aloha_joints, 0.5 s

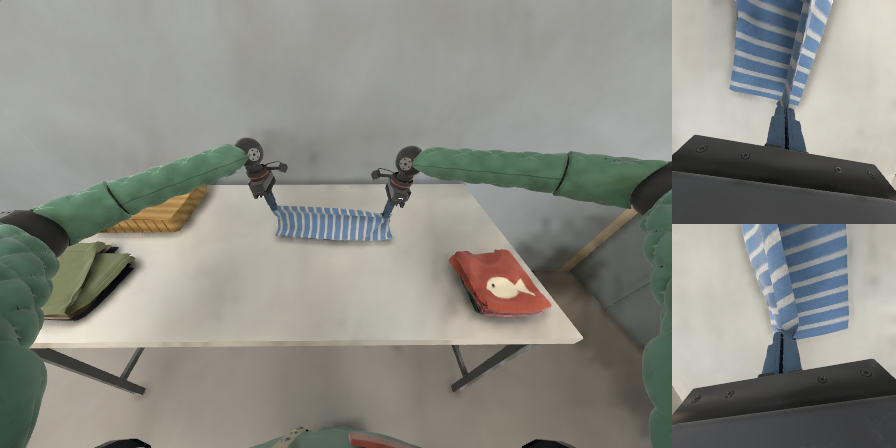R joints 90 47 -101 103 97 -71 -34, 769 -180 908, -5 22 -97, 100 -4 -6, 2. L joints 73 48 -76 98 89 -86 -44, 799 230 919, -6 -20 -98, -100 4 6, 2. Torso joints 667. Base. Head 0 42. Camera 148 0 1432, 74 0 -68, 0 -100 0
[1.274, 0.842, -1.321, 1.718, 1.558, -1.505, -0.762, 0.02, 1.572, 0.821, -1.755, 1.803, 1.690, -1.233, -0.585, 0.02, 0.667, 0.000, 0.000, 0.000, 0.001, 0.734]

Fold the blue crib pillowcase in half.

[1.281, 0.722, -1.343, 1.485, 1.617, -1.584, -0.854, 0.03, 1.524, 0.739, -1.738, 1.600, 1.800, -1.317, -0.710, 0.00, 0.667, 0.000, 0.000, 0.000, 0.001, 0.734]
